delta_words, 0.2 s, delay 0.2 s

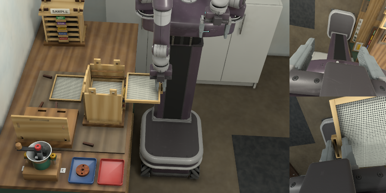R 116 1278 1277, 6 100 1, -100 6 3, 19. L 327 1044 1373, 0 100 0, -100 0 3, 94. Base. Camera 1457, 3 72 69, 100 -3 0

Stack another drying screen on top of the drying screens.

R left 1 down 9 away 1 tipaway 0 close 19 L away 1 B500500500
